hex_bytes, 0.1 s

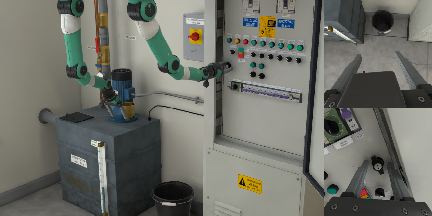R 339 563 2527, 64 0 76, -67 -47 57, 44. L -258 845 2574, 25 88 41, 85 0 -52, 80. Base. Camera 1769, -1 30 95, 100 2 0

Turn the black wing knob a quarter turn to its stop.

8087FA79980080080071A800800800800800800000800800800
